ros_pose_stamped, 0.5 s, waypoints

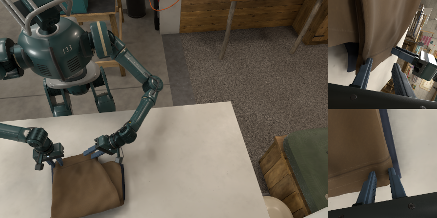R 473 -108 49, 10 1 -100, -2 -100 -1, 24. L 480 42 69, -2 -89 -46, -2 -46 89, 38. Base. Camera 1024 226 1086, -55 17 -82, 28 96 0
right_pose: {position: {x: 0.4733, y: -0.1084, z: 0.0493}, orientation: {x: -0.999, y: 0.011, z: -0.050, w: 0.004}}
right_gripper: {position: 0.0242}
left_pose: {position: {x: 0.4804, y: 0.0416, z: 0.0690}, orientation: {x: 0.854, y: -0.013, z: -0.004, w: 0.520}}
left_gripper: {position: 0.0384}
base: {forward: 0.0000, left: 0.0000, turn_left: 0.000}

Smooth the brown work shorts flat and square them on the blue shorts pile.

right_pose: {position: {x: 0.4726, y: -0.1077, z: 0.0633}, orientation: {x: -0.999, y: 0.009, z: -0.044, w: 0.000}}
right_gripper: {position: 0.0239}
left_pose: {position: {x: 0.4814, y: 0.0483, z: 0.0797}, orientation: {x: 0.863, y: -0.007, z: -0.010, w: 0.505}}
left_gripper: {position: 0.0403}
base: {forward: 0.0000, left: 0.0002, turn_left: 0.000}
